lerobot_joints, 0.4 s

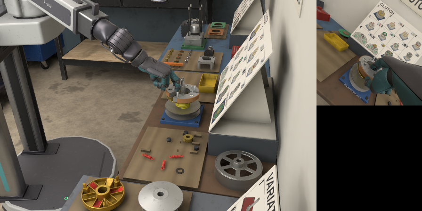R joints 40 74 51 37 -42 -51, 574 -320 107, 12 5 -99, 98 -15 11, 31, tips 19 50 117, 20 97 121, 3 95 123, -9 26 81, -17 28 72. Torso joints 702. Base. Camera 572 -1400 660, -2 87 -50, 100 0 -4
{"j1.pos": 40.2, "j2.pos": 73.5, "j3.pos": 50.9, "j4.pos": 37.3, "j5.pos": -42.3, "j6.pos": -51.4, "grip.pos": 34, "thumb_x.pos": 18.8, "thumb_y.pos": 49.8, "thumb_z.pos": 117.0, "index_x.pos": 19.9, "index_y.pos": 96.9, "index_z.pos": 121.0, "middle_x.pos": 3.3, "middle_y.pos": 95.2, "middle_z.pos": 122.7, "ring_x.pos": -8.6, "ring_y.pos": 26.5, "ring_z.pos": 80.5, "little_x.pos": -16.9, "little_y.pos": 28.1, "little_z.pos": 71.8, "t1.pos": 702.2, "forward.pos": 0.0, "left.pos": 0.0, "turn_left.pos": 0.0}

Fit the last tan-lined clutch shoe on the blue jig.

{"j1.pos": 39.7, "j2.pos": 73.2, "j3.pos": 46.6, "j4.pos": 36.2, "j5.pos": -40.6, "j6.pos": -48.7, "grip.pos": 17, "thumb_x.pos": 18.5, "thumb_y.pos": 64.0, "thumb_z.pos": 108.9, "index_x.pos": 19.6, "index_y.pos": 91.0, "index_z.pos": 122.4, "middle_x.pos": 5.6, "middle_y.pos": 94.6, "middle_z.pos": 123.6, "ring_x.pos": -8.6, "ring_y.pos": 25.9, "ring_z.pos": 78.3, "little_x.pos": -15.9, "little_y.pos": 28.7, "little_z.pos": 73.3, "t1.pos": 702.2, "forward.pos": 0.0, "left.pos": 0.0, "turn_left.pos": 0.0}
